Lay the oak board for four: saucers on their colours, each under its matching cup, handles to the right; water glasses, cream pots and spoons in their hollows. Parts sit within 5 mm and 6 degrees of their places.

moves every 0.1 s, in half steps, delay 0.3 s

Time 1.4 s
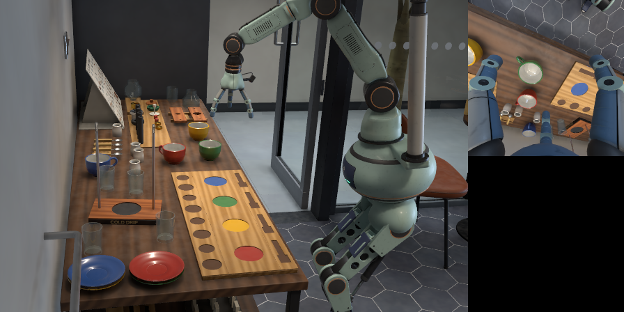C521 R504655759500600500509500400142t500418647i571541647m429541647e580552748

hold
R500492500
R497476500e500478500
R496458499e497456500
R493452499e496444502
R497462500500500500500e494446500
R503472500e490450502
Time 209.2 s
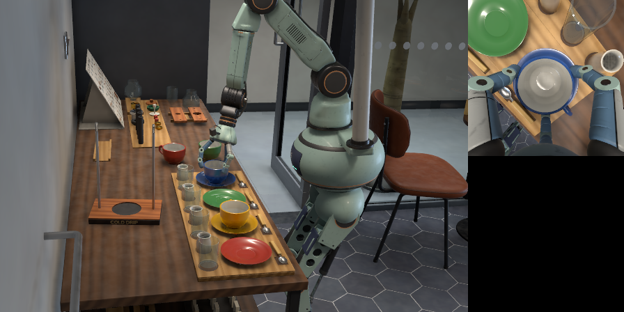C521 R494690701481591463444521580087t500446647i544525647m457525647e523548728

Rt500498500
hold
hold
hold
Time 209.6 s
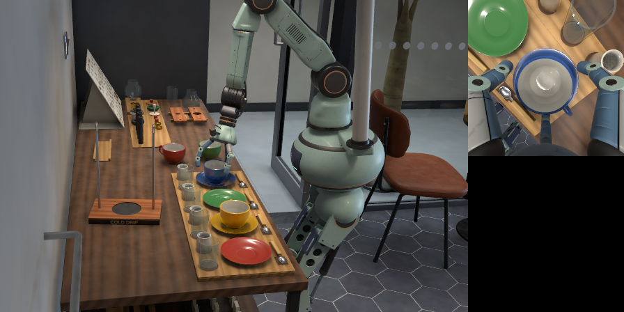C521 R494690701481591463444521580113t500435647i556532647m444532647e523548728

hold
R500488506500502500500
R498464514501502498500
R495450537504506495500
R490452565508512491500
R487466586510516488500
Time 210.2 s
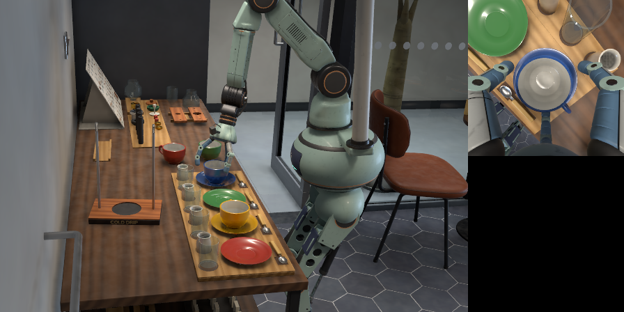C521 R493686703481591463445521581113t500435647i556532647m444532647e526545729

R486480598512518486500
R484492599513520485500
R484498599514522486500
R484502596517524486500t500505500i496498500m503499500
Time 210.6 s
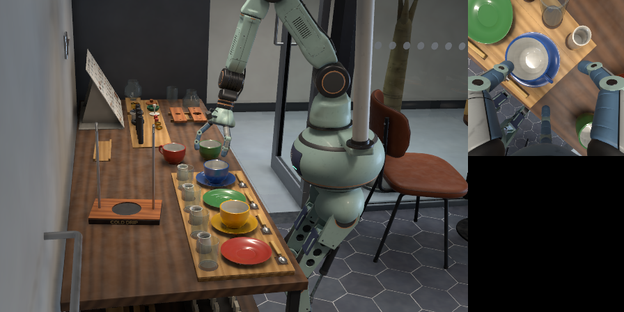C521 R491678721485594471456520588113t500435647i556532647m444532647e533538737

R484504596519526484500
R485510595519528484500m503498500
R487516596520528486500t500503500i496498500m504497500
R487522583520524488500t500500499i499500500m501499500
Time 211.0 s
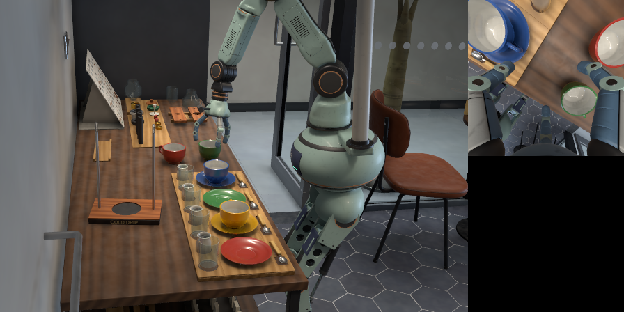C521 R488678743492598484475513596107t500439647i553531647m446531647e532539744

R491532560516518490500t500503500i492496500m507496500
R494530535510512495500t500499500i501500500m499501500
Ri502501500
hold
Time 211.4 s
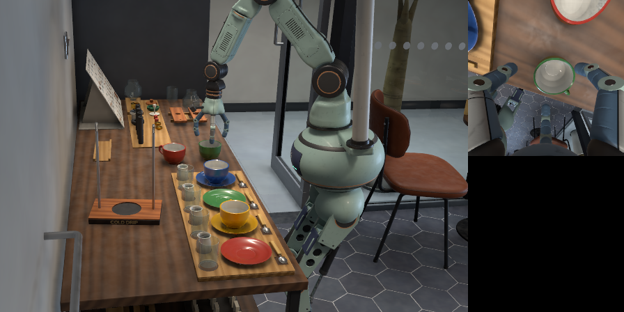C521 R486683761499600498493502600101t500441646i550529647m449529647e527545750

R501500498
hold
hold
R500518500501500498500
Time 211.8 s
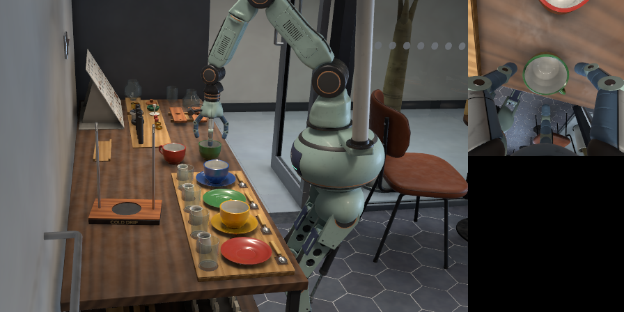C521 R485684763500600499496501600104t500440647i551530647m448530647e526546751

R498534499
R497540500
R499536502t500507500i496497500m504498500
R500524500t500513500i490494500m509495500
R500514500m509495500
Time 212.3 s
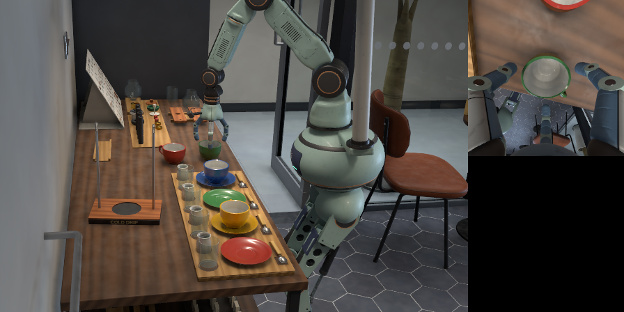C521 R485689763500600500496500600104t500440647i552530647m448530647e522550751

R500506500i490494500m510494500
Rt500493500i499500500m501500500
Rt500498500i494497499m505497499
Rt500506499i486492497m513493497
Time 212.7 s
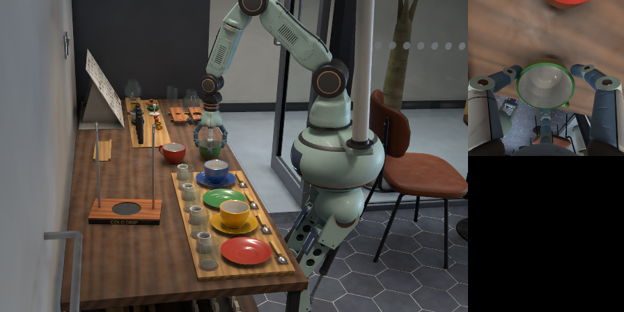C521 R485694763500600500496500600084t500451647i543525647m456525647e519553752

Rt500513498i481489496m519489496
Rt500511499m517491497
R500494500
R501468496502498501500i483492497
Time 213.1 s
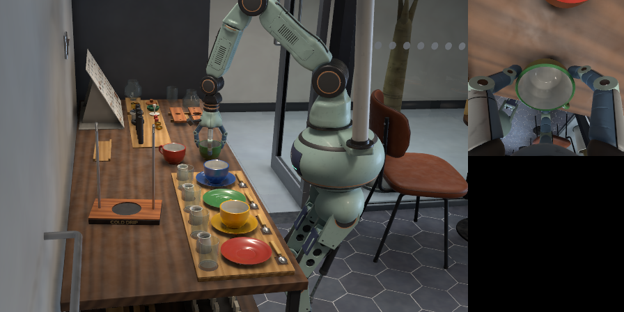C521 R485694763500600500496500600080t500450647i540522646m459523646e519553752

R502440488
R506420468501494498500
R510414448500492497500
R512426424498488499500
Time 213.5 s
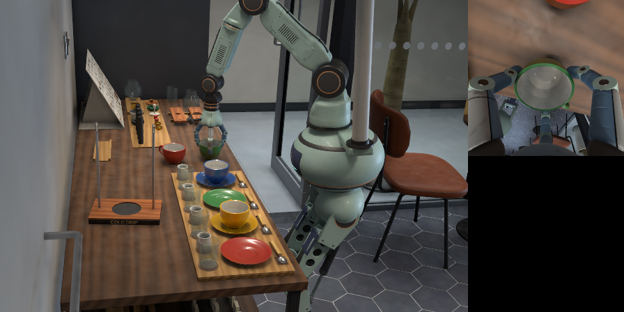C521 R485690762500600501495499600079t500450647i540522646m459522646e524548750

R516448406498486499500
R517470396500486500500
R518482392500486500500
R519490391498486499500
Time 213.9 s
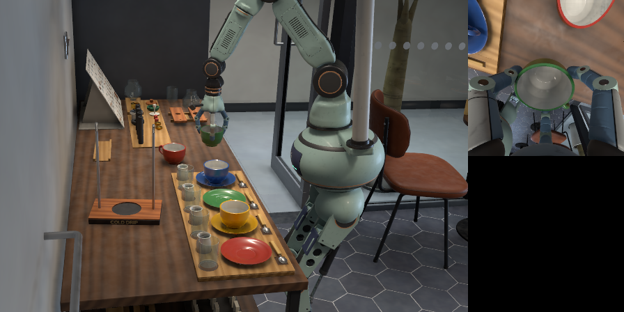C521 R487673749500600501488499599079t500450647i540522646m459522646e535537740

R519494391498486499500
R518494392498486499500
R518494392498486499500
R518494392498486499500
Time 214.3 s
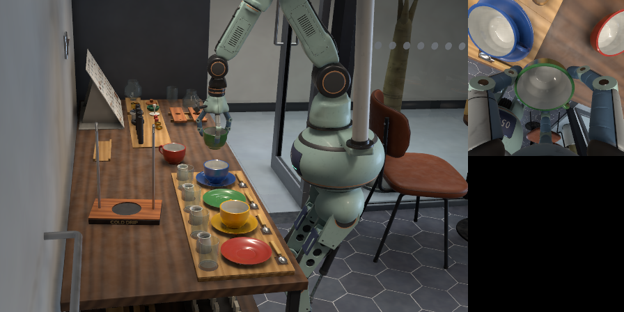C521 R491670725500600501477499597079t500450647i540522646m459522646e539535729

R518496392498486499500
R519496391498484499500
R519496391498484499500
R519504391497486500500
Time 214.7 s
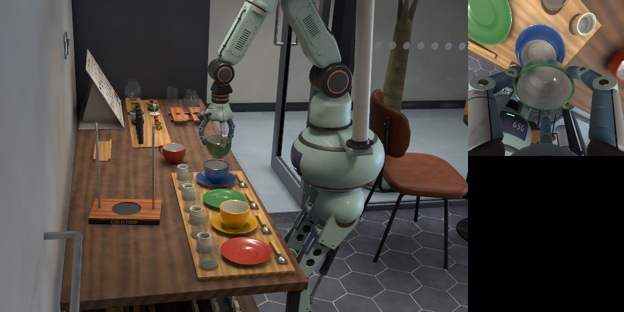C521 R496668701501600501467499594079t500450647i540522646m459522646e541535719

R517518394497486500500
R515540405498488499500
R512560421498488499500
R509570450
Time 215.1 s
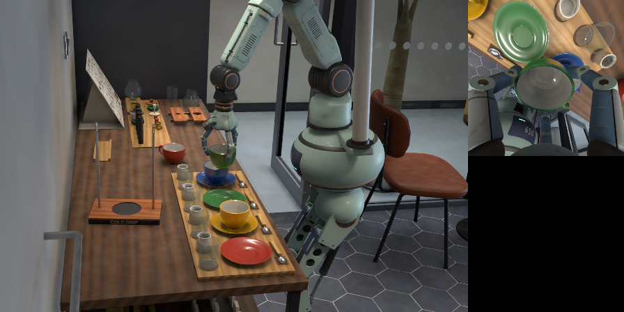C521 R500669677501600501456499590079t500450647i540522646m459522646e541539707

R504564477497496500500
R502540494
R500512500
hold
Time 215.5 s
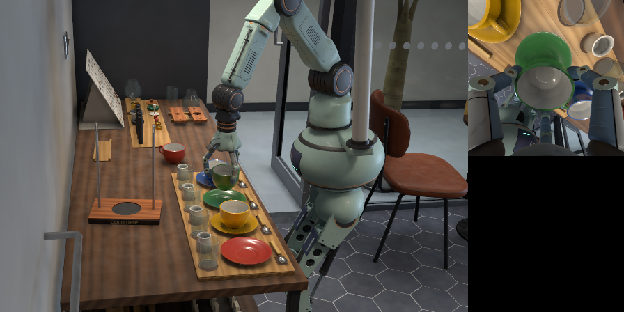C521 R502682662501600502450499586079t500450647i540522646m459522646e535549696

hold
hold
Ri483493497m517493497
R500504500
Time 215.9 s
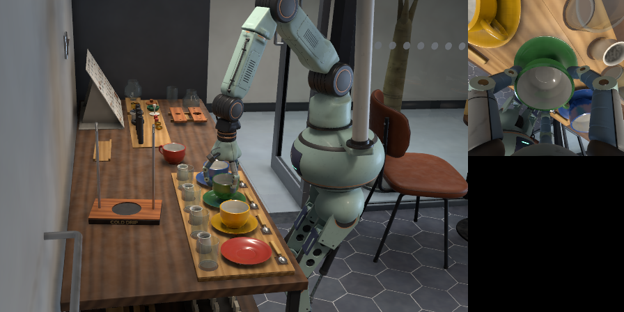C521 R502685662501600500449500586079t500450647i540522646m459522646e534550695

R497514500
R497518500
R497516500
R498510499
R500506500
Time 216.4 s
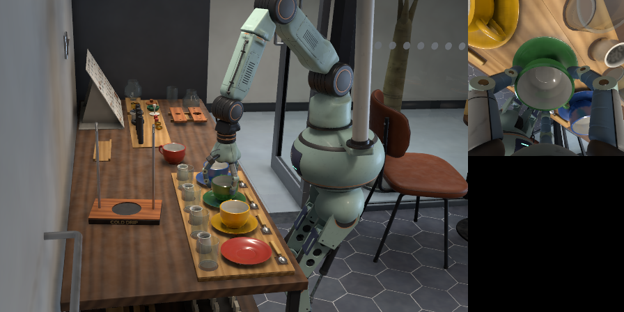C521 R502688662501600501449500586079t500450647i540522646m459523646e533552694

hold
R502500501
hold
hold
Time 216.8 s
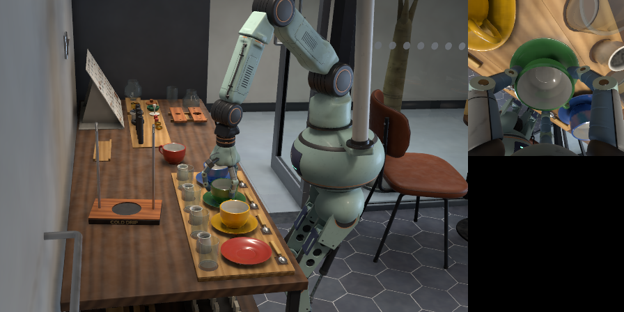C521 R502690662501600500449500586079t500450647i540522646m459523646e532553694

hold
R500502500t500505500i491496499m509496499
Rt500499500i500500501m500500501
Rt500498500i502501500m498501500
Rt500496500i503502500m497502500
Rt500491500i510506500m491505500
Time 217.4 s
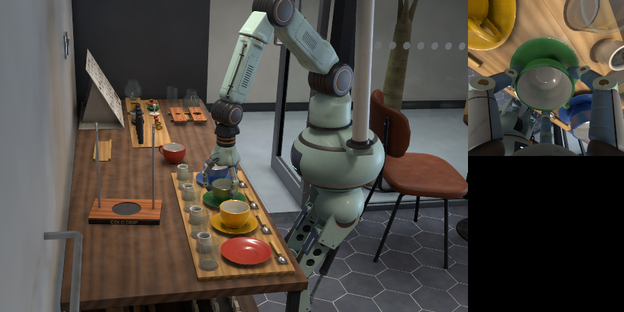C521 R502690662501600500449500586080t500450647i540522646m459523646e532553694

Rt500493500i509506500m492505500
Rt500497500i506504500m495504500
hold
R500484500
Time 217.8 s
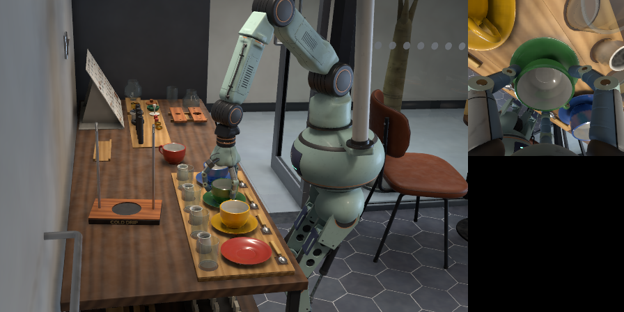C521 R502690662501600500449500586094t500443647i547526647m453526647e532553693

R500460500500498500500
R494438510t500498500i502501500m498501500
R484424526500496500500
R470436548500492500500
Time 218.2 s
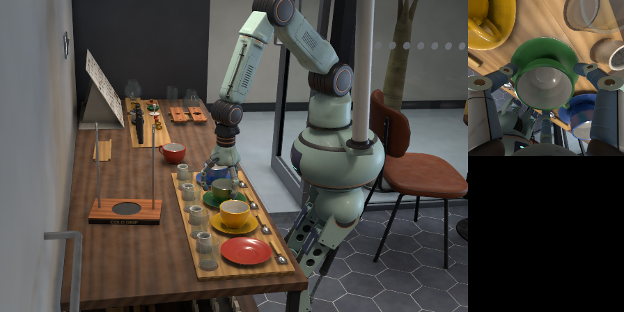C521 R502688662501600501449500586100t500442647i550529647m450529647e534550695

R458468572501490498500
R450494584501490498500
R448504587500490500500
R448506590500488500500
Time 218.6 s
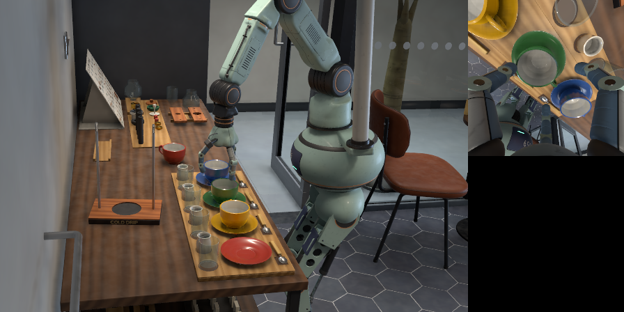C521 R497674670501600500445500583103t500440647i552529647m448530647e537542705

R449506588502488501500
R448506590502488501500
R449506588502490501500
R448506587502490501500
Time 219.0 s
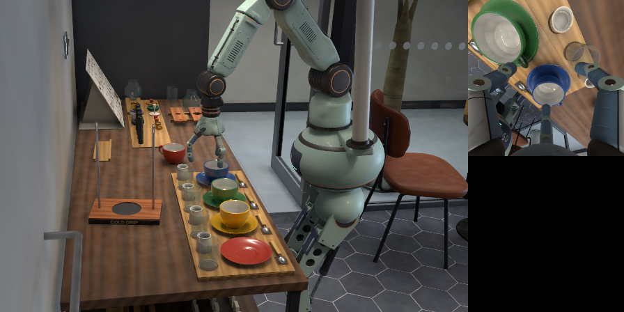C521 R486674690502600500438501579103t500440647i552530647m448530647e531543715

R446506588500488500500
R448506587500490500500
R449506588502490501500
R449506588502488501500
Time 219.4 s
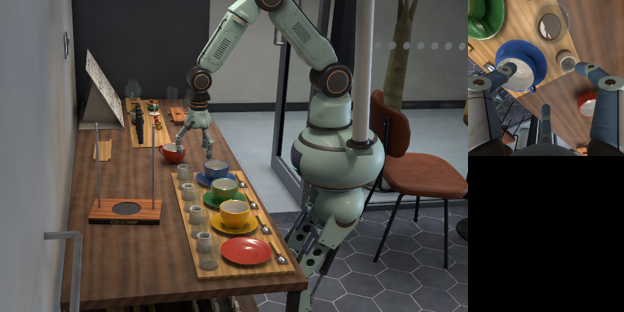C521 R474676709501600500432501573103t500440647i552530647m448530647e525546724

R449506588502488501500
R449510588502490501500
R448514587500490503500
R458522572502492501500
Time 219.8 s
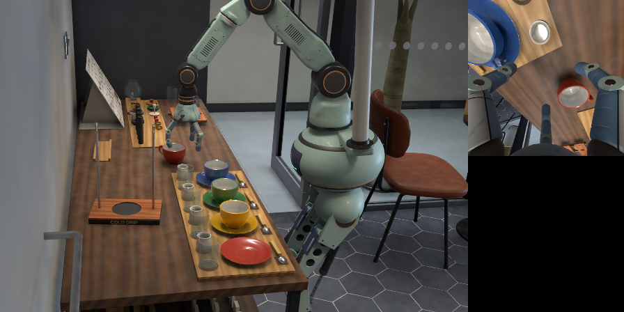C521 R463677729501600500425501567103t500440647i552530647m448530647e520551733

R472536549500494500500
R484534526500496500500
R494518510502498501500
hold
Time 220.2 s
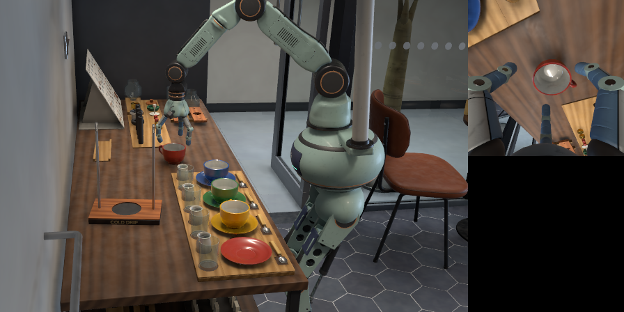C521 R453681746501600500421501561104t500440647i552530647m448530647e513559742

hold
hold
R500516500499502502500
R502532501
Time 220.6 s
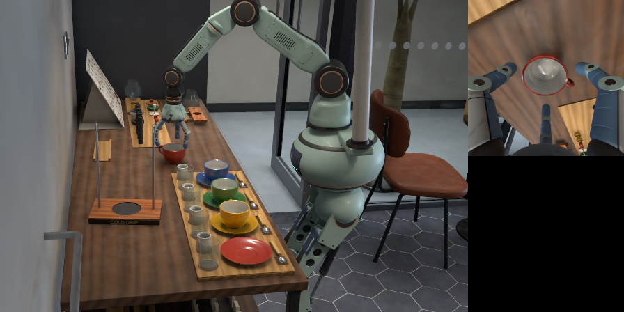C521 R451685748501600500420500560104t500440647i552530647m448530647e512560742

R502538501500502500500
R500532500t500507500i495498500m505497500
R500524500t500513500i490495500m510494500
R500514500i490494500m510494500
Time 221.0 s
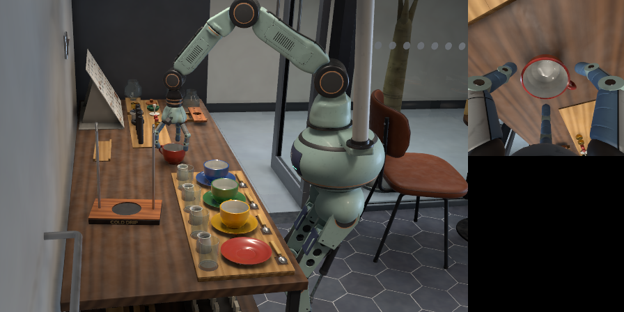C521 R452689748500600500421500561104t500440647i552530647m448530647e510564743

Ri490494500m510494500
Rt500493500i499499500m501500500
Rt500499500i493496499m507496499
Rt500507499i485492497m515491497
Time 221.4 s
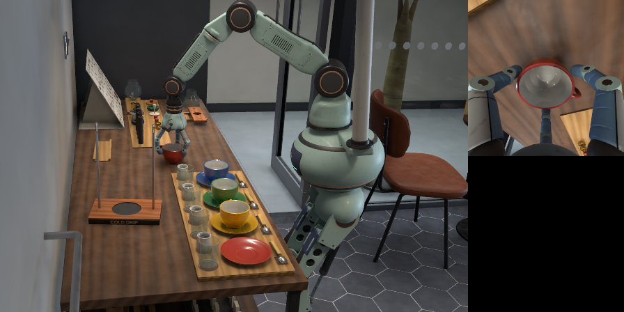C521 R452694748500600500421500561083t500451647i543525647m457525647e509566743

Rt500513499i481489496m520489496
hold
R500494500t500511499
R501470498i482492496m517491496
